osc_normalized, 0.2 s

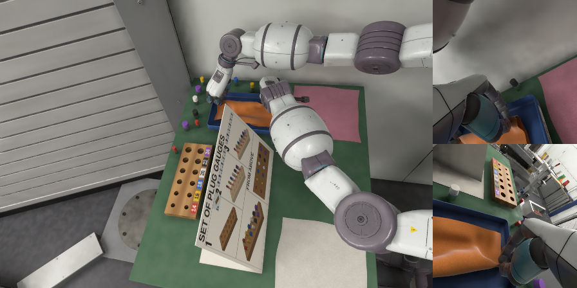R 934 -308 45, 11 -23 -97, 46 87 -16, 0, tips 21 52 151, 30 68 154, 6 64 152. L 748 -327 44, 14 -11 -98, -38 91 -16, 0, tips 22 -51 151, 29 -70 153, 6 -65 153. Base. Camera 596 404 945, 27 -47 -84, -94 -30 -14

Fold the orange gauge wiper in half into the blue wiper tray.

[0.000, 0.000, 0.000, 0.000, 0.000, 0.000, 0.47, -0.004, -0.118, 0.015, 0.001, 0.106, 0.008, 0.000, 0.101, 0.009, 0.000, 0.000, 0.000, 0.000, 0.000, 0.000, 0.49, -0.004, 0.112, 0.015, 0.000, -0.084, 0.007, 0.003, -0.077, 0.004, 0.000, 0.000, 0.000]
